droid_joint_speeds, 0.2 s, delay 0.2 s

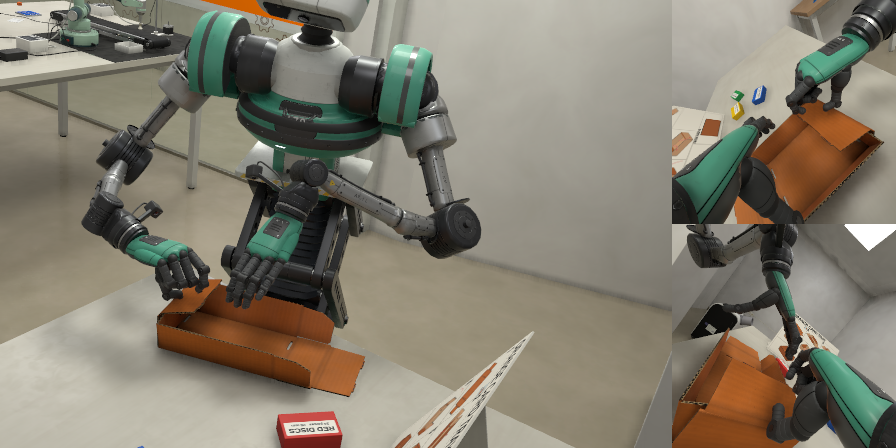R joints 22 33 -24 96 98 -55 -68, 489 -66 88, 17 54 -82, 23 79 57, 23, tips 18 20 107, 17 73 108, 7 43 74, -10 40 66, -21 40 60. L joints 36 31 -48 124 22 -89 46, 433 38 111, -4 -4 -100, -97 24 3, 96, tips 17 32 109, 21 -130 107, 4 -131 108, -13 -131 105, -30 -124 84. Torso joints 242. Base. Camera 1561 338 772, -90 -14 -41, -21 97 14

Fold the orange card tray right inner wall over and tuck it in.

[0.00, 0.00, 0.00, 0.00, 0.00, 0.00, 0.00, 0.69, 0.000, 0.000, 0.000, 0.000, 0.000, 0.000, 0.000, 0.000, 0.000, 0.000, 0.000, 0.000, 0.000, 0.000, 0.000, -0.08, -0.01, -0.17, -0.01, 0.10, 0.34, -0.34, 0.00, 0.000, 0.000, 0.000, 0.000, 0.000, 0.000, 0.000, 0.000, 0.000, 0.000, 0.000, 0.000, 0.000, 0.000, 0.000, 0.000, 0.000, 0.000, 0.00]
